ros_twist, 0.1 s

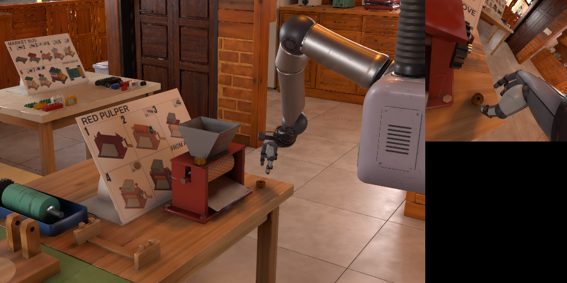R 480 -348 68, 18 8 -98, 63 -78 5, 29, tips 13 11 104, 13 68 105, 6 37 62, -8 34 55. Base. Camera -106 1079 656, 45 -84 -32, -88 -47 1

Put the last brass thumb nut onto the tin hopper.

twist: {linear: {x: 0.020, y: 0.006, z: -0.105}, angular: {x: 0.00, y: 0.00, z: 0.05}}
gripper: {position: 0.029}
thumb: {thumb_x: 0.000, thumb_y: 0.000, thumb_z: 0.000}
index: {index_x: 0.000, index_y: 0.000, index_z: 0.000}
middle: {middle_x: 0.000, middle_y: 0.000, middle_z: 0.000}
ring: {ring_x: 0.000, ring_y: 0.000, ring_z: 0.000}
cmd_vel: {linear: {x: 0.000, y: 0.000}, angular: {z: 0.00}}
